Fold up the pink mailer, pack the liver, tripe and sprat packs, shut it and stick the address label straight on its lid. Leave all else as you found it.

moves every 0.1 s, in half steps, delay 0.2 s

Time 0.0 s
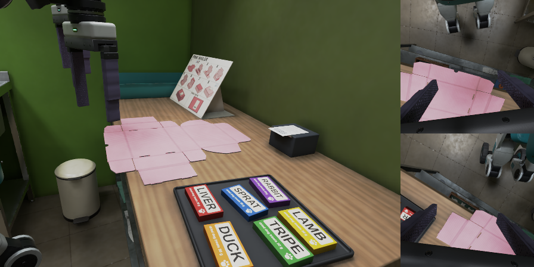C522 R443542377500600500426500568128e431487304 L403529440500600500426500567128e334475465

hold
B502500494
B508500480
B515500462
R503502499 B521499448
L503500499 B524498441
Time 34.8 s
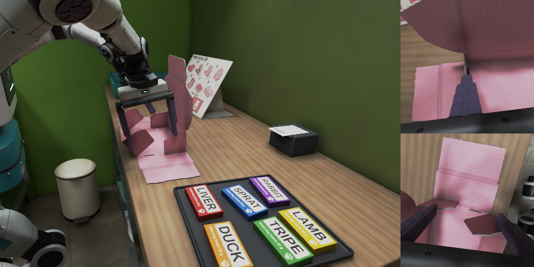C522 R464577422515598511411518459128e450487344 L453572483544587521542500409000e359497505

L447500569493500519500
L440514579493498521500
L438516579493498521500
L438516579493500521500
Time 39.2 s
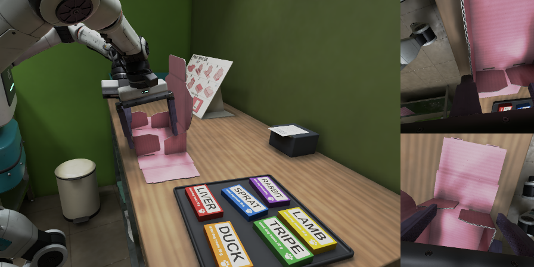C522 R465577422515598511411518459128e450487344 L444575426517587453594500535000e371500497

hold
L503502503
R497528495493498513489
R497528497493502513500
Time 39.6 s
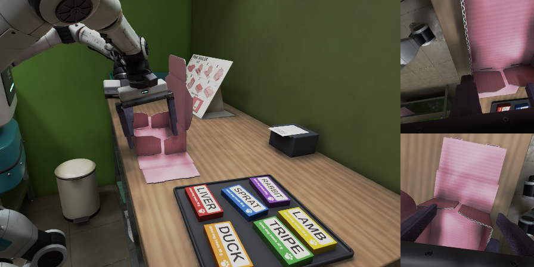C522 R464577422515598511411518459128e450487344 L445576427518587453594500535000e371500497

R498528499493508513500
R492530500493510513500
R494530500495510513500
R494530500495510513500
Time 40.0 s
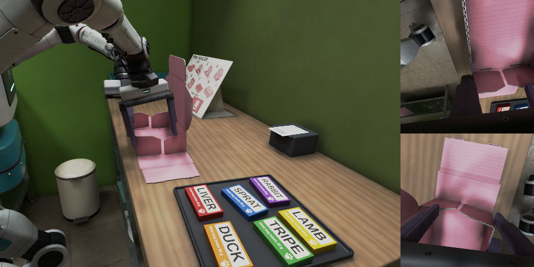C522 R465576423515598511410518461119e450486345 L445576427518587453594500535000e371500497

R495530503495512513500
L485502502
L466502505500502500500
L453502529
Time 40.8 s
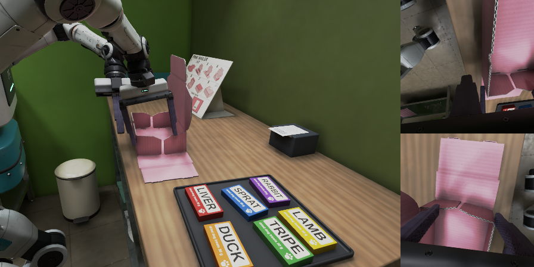C522 R465576425516598509407518469118e449486348 L435575433518587453594499535000e362499504

L458500597
L462502598502506501500e435516528
L467502601506512500500
L475502603511518499500
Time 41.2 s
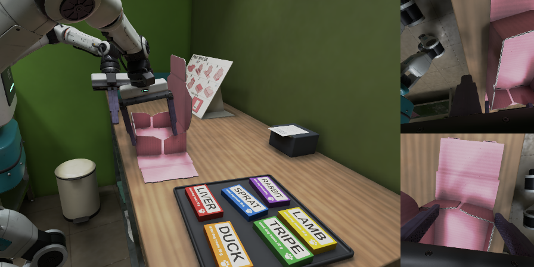C522 R465576425516598509407518469118e449486348 L425575454518586453594499535000e345503514

L481502605513526497500
L487504606513530497500
L489504605516532496500
L491502605518538494500
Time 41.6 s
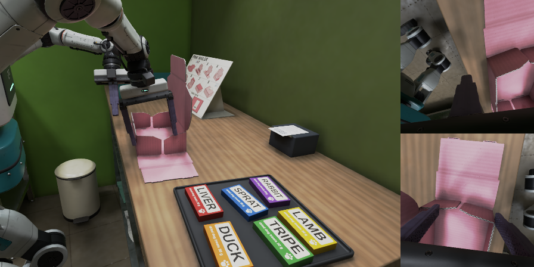C522 R465576425516598509407518469118e449486348 L418575476514589456598495521000e335507518

L497502605520542493500
L509504593525550492500
L521504580529558491500e540488488
L530504566529562491500
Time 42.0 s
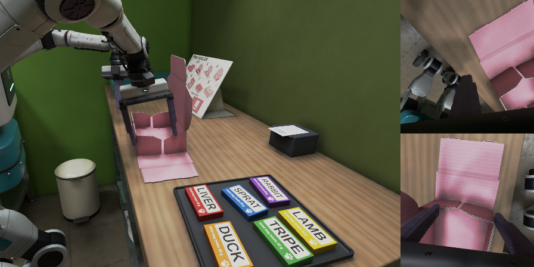C522 R465576425516598509407518469118e449486348 L415575496508593463599490497000e336509519

L537504555530564489500
L539506549530564489500
L539504547530562487500
L540506546530562487500
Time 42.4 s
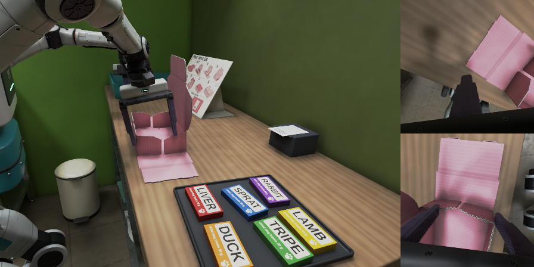C522 R465576425516598509407518469118e449486348 L419575513503598480587488453000e344508516

L540508546528562489500
L534524536523548492500
L525542521516532494500
L514536510507516498500
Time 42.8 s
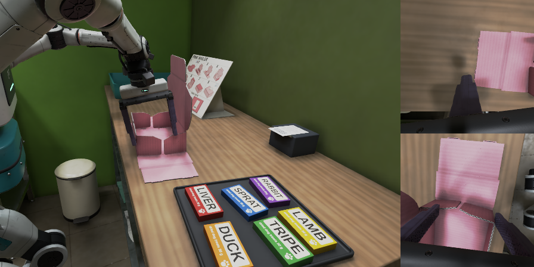C522 R465576425516598509407518469118e449486348 L428576524508600502549498413000e348508515

L507516504
L504504501500500500500
hold
R497530495495500513505 L504504501500500500540
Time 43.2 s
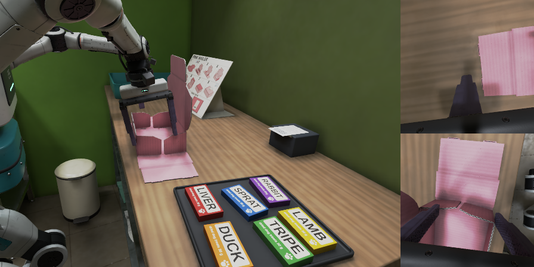C522 R465576425516598509407518469118e449486348 L431582527512599508535503406000e349511516

L507510504500502500500
R495530495 L513518507
L516524508500502500500
R495530495 L515524506500504500500e513506497
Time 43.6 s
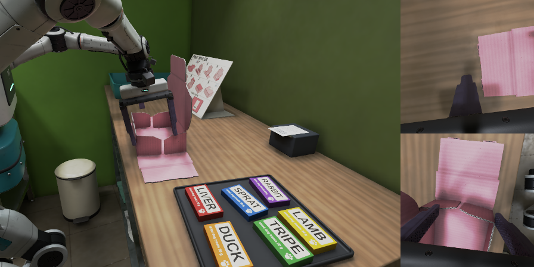C522 R465576425516598509406518469118e449486348 L431582527512599508534504406000e349511516

L511516505e509500496
hold
hold
hold
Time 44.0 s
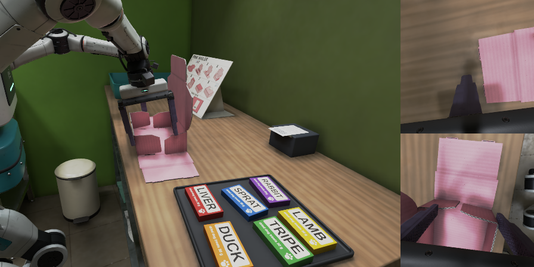C522 R465576425516598509406518470123e449486348 L434586528512599508532503405006e352512515

hold
hold
L504518499
L507530498
L506524491
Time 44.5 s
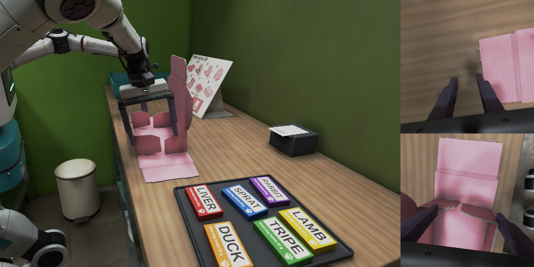C522 R465576425516598509406518470123e449486348 L434586528513599508533504406040e352512515

L508508486
L507492487499500496500
L507480489498502493500
L509474488495502488500
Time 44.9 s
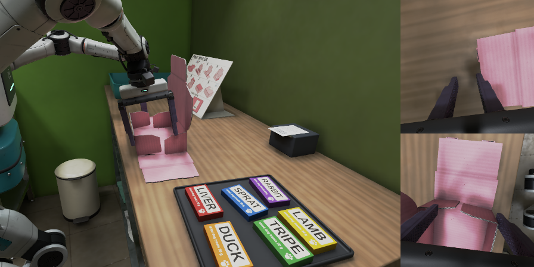C522 R465576425516598509406518470123e449486348 L435590527512599509533504406039e353513515

L510474484489504485500
L513472481482506481500
L515472473477508477500
L516474469473508478500
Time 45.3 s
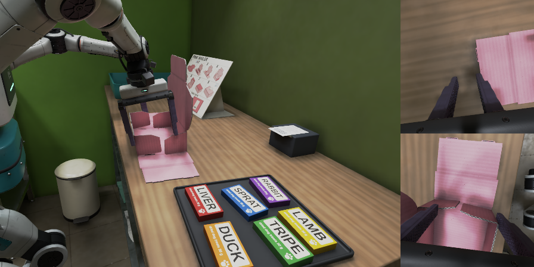C522 R465577425516598509406518470123e449486348 L435585526520598506532499405039e347512517

L519480468472510480500
L519496466477508486500
L517512465482506491500
L518526463483506494500
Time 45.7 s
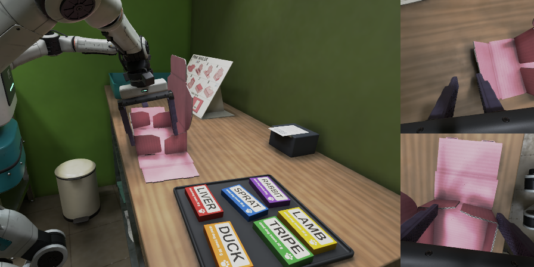C522 R465577425516598509406518470123e449486348 L437578522535593488525478406039e340516520

L516532469486506496500
L513526474490504497500
L513520474490502497500
L513500472483506494500
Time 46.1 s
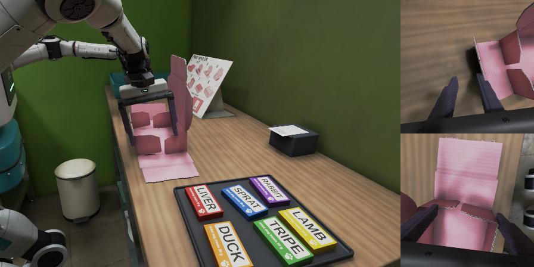C522 R465577425516598509406518470123e449486348 L440581515539589475519466408040e340520521

L516480471473510491500
L516472469470510490500
L517472465471510490500
L518476461475510493500
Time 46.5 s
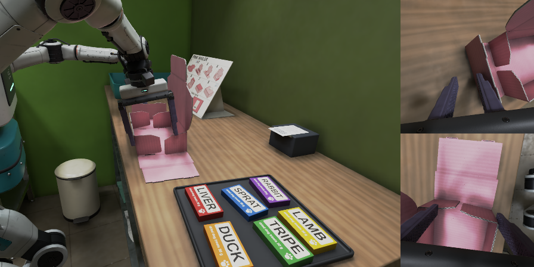C522 R465577425516598509406518470123e449486348 L442581509542583463514454412040e340524521

L519480458479508494500
L520484456481506493500e509508498
L520488456483506494500e513504497
L518494453486506496500e509508496
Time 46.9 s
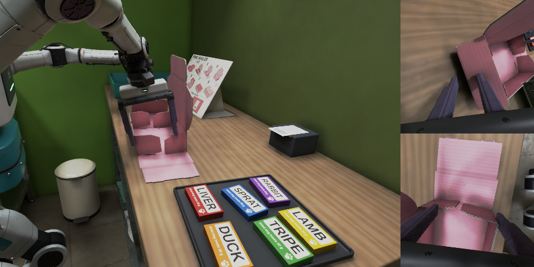C522 R465577425516598509406518470123e449486348 L445575503543573446506439421040e343527521

L518496453492504498500
L515498452
L508502453
L501504455501500502500
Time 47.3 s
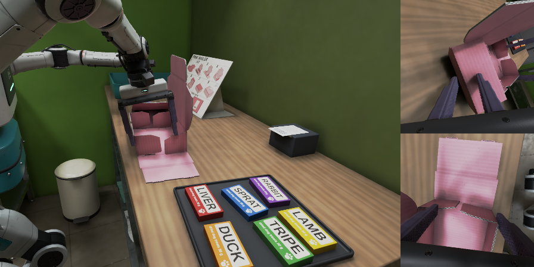C522 R465577425516598509406518470123e449486348 L449571492544564437500430429040e346528520

L498508460507498504500
L501514473519494507500
L504518486528492511500
L504522491533492515500
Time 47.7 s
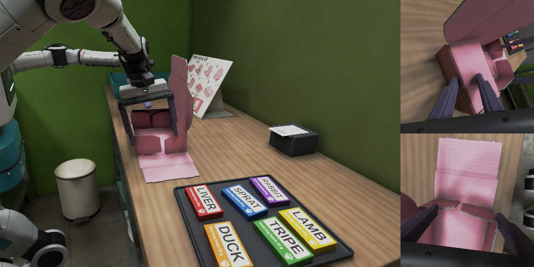C522 R465577425516598509407518469123e449486348 L449570482545565438501431428040e345527520

L505522495536490513500
L507524498535488509500
L508526502536486503500e513446481
L508528502537488501500
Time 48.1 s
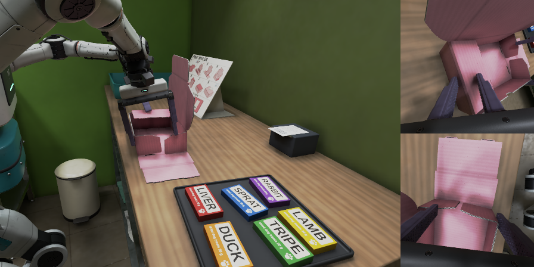C522 R465576425516598509407518469123e449486348 L450573480543580458511449414041e347517518

L508526502537488501500
L509526504534486496500
L509526506531486492500
L508526508531488485500
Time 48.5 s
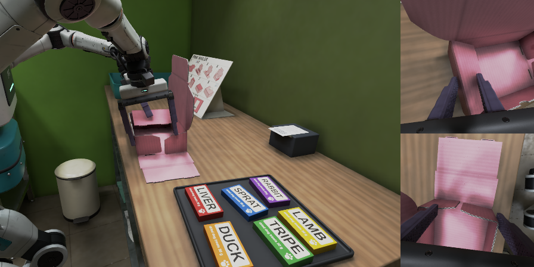C522 R465576425516598510407518469123e449486348 L451577480545588485520474406040e350506513

L510524509530488481500
L511518513524490477500
L510514517522492473500e504516507
L509512521518494470500e496544524
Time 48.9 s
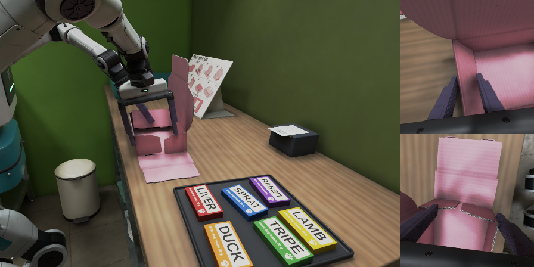C522 R465576425516598510407518470124e449486348 L452581481555583510528493404040e354499508

L509508523514496471500
L505506520509496482500
hold
hold
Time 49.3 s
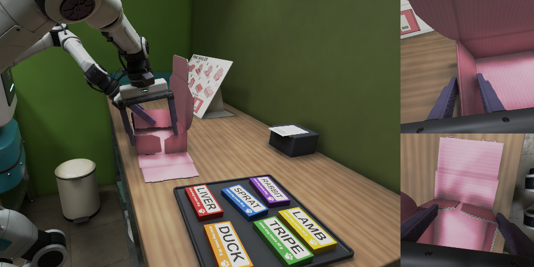C522 R465576425516598510407518470123e449486348 L453582483571566522531499405041e354505512

L503504511
hold
hold
R494530490493500513505 L503504511502498501460
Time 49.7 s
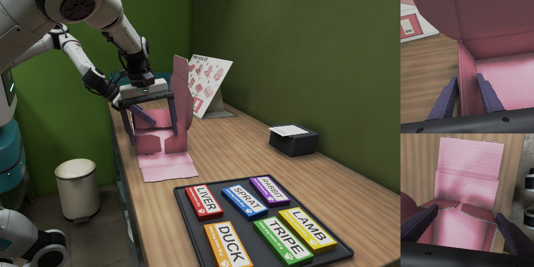C522 R465576425516598510406518470123e449486348 L453583483573564523531499405041e354507512

hold
hold
hold
hold
